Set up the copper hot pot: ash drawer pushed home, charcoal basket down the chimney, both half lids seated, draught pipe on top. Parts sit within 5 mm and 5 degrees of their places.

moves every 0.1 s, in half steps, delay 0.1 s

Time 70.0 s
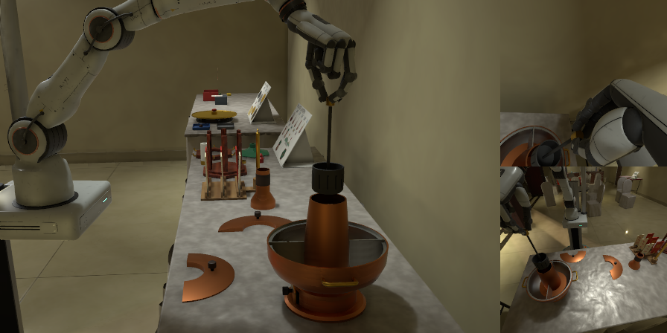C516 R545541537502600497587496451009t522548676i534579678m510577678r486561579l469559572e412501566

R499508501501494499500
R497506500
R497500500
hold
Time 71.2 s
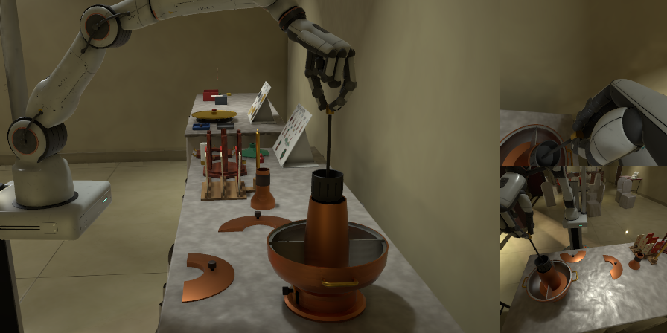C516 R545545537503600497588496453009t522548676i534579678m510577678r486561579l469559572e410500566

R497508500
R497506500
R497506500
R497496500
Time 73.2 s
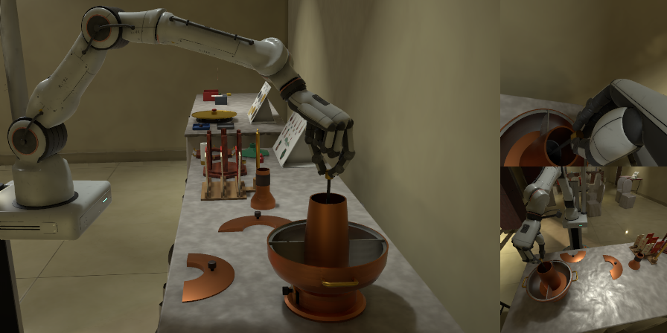C516 R546586536502600498588497454009t523548676i534580678m509577678r486561579l469559572e411500566

R497538500
R497522500
R497510500
Rt500512496m499494497
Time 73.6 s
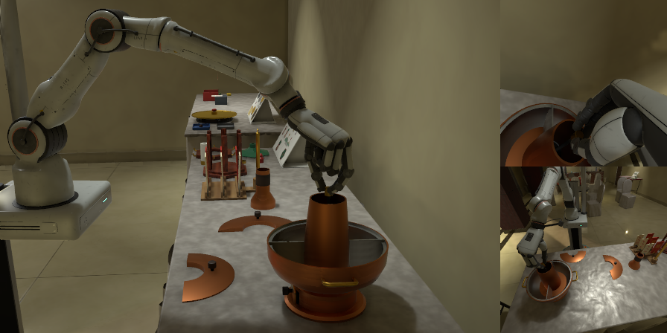C516 R546595536503600498588496454009t523548676i534580678m509577678r486561579l469559572e413502565

R497498500
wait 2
Rt500506499i499497499m500497499
Rt501500500i501500500m501500500
Rt500499500i500501500m500501500
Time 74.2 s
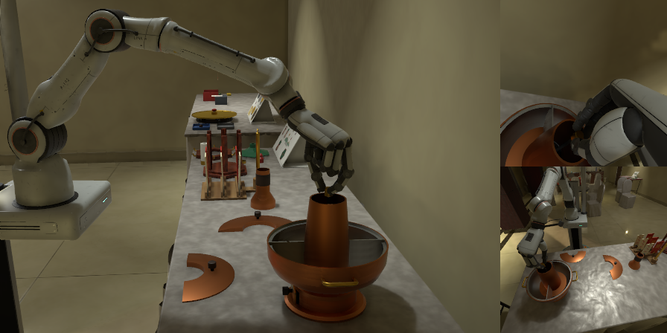C516 R546595536503600498588496454010t522547677i534580678m509577678r486561579l469559572e413502565

Rt500499500i500502500m500502500
Rt499499500i499502500m500503500
R497496500t500498500i500503500m500503500
R497484500t499491500i500510500m500514500r500498505l501498505
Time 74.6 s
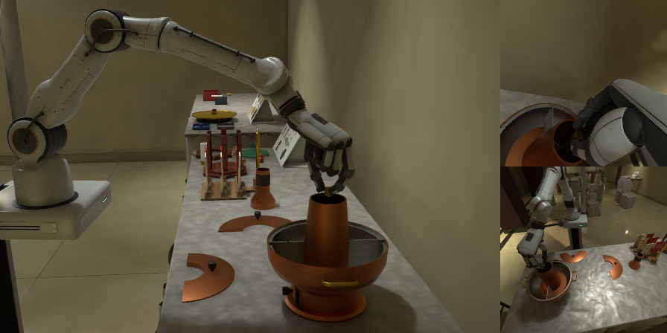C516 R546595536503600498588496453014t522545677i534582678m509579678r486561579l469559572e413502565

R497470500t499491500i500510500
R499462501r500498510l501497508
R499466501t500499500r500498507l500499505
R497480500t500503500r500500505l500500504
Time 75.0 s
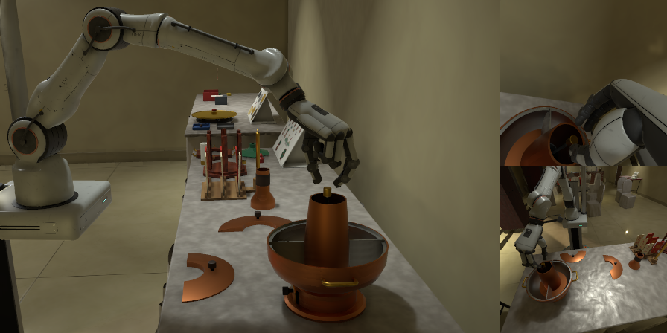C516 R546588537503600497588496453035t521536677i534593678m509593678r486558589l469556580e412501566

Rr500500503l501500502
Rr500500503l501500502
Rl501500502
Ri500501500l500500502
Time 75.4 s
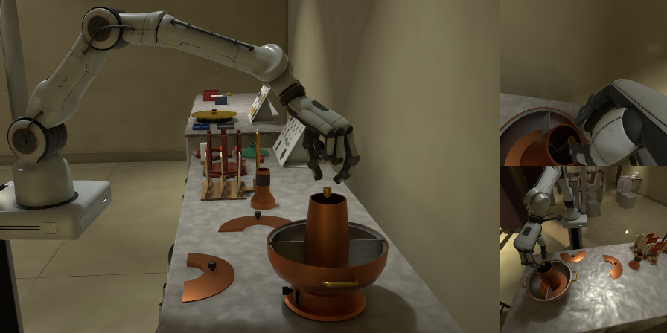C516 R546588536503600498588496453032t522539677i534593678m509593678r486558593l470556583e412501566

Rt500495501i500509502m499495497
Rt499478503i496526504m498478480
Rt500459501i493541501m499468453
Rt500455498i493538498m500476444r500499501l501499500
Rt501467496i492528495m502492457l501499501
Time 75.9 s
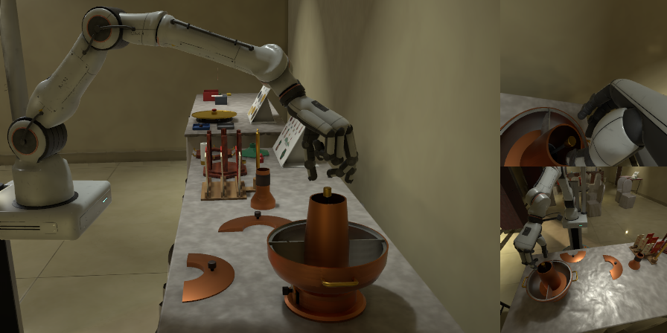C516 R546588536503600498588496453056t521517680i530620682m507568653r486558593l469556584e412501566

Ri494514496m501500480
Rm501500493
Rm500501494
R496496501t500502501i500497501
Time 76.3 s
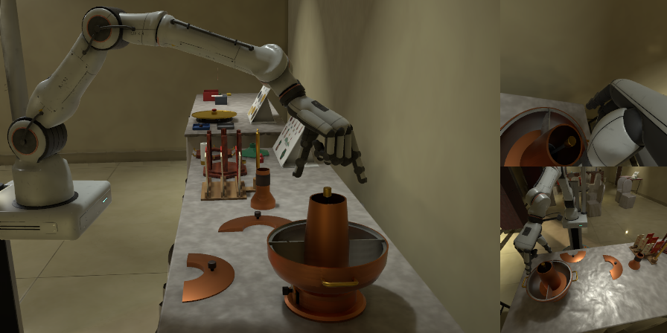C516 R546588536503600498588496453098t522485675i522648676m509560610r486557594l470555585e412501566

R480484514501492499500t500508502i500491502
R460470527503484497500t500512501i500489501
R445450536504476496500t500513501i500489501
R441440543507468496500i500489500
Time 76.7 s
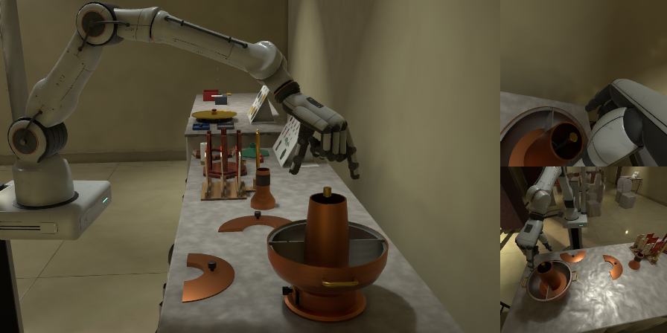C516 R542585540504600499591496459088t522491677i522639678m509561605r486557594l470555585e407497566

R440442544507464496500i500488500
R440454541507464499500t500503498i500490500
R438468540508464500500t500508499i500489500
R437482538508464500500t500510500i500489500
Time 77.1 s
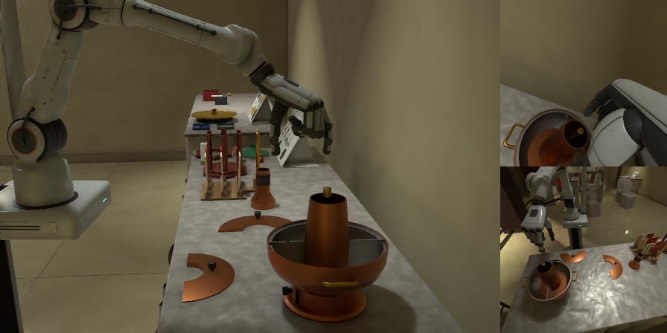C516 R529573549507600503598494483070t522501677i522624678m509561605r486557594l470555585e391488568

R437496535506462500500t500511500i500489500
R438508534506462500500t500511500i500489500
R438524534507464502500t500510500i500489500
R438536531506464503500t500510500i500494500
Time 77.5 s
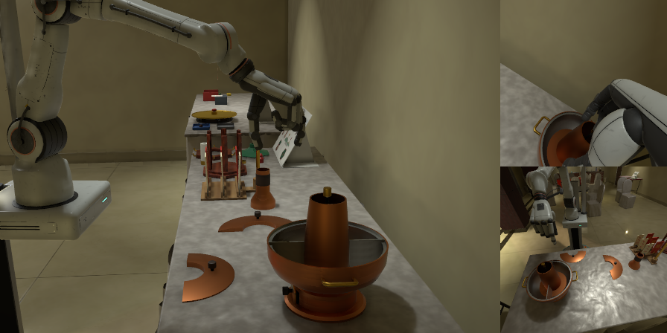C516 R515572557506599508599493511050t522515677i522610678m509561605r486557594l470555585e382485569

R437548530504462504500t500510500i500496500
R437558527504462504500t500499500
R440570524504464502500t500502500i500494499m500501499r500501498l500500499
R443578521503464503500t499502500i499500500m500501500r500501500l500501500
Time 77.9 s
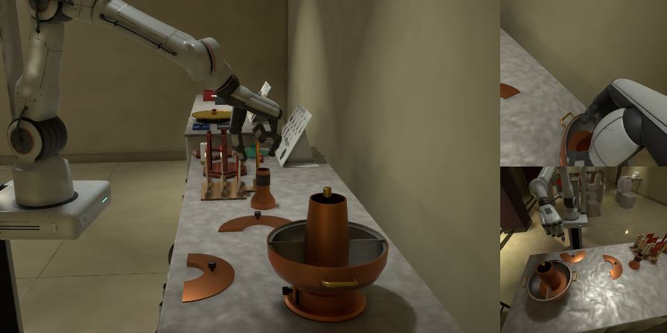C516 R502582564502599511592494538036t522525677i522604678m509561605r486557594l470555585e379484568

R444586520501464504500t499506500
R447590520503464503500t500503500i500499500m500500501
R450594517503464503500t500503500i500500499r500499500
R454592513501464504500l500499500
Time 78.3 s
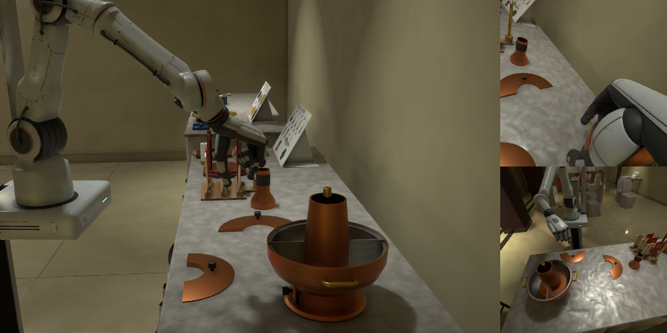C516 R489601568498599512579494562033t521528677i521603678m509562605r486558594l470556585e384486566

R456594512501464504500i500501500
R460592510500464503500
R463588508500464503500
R466584508501464504500
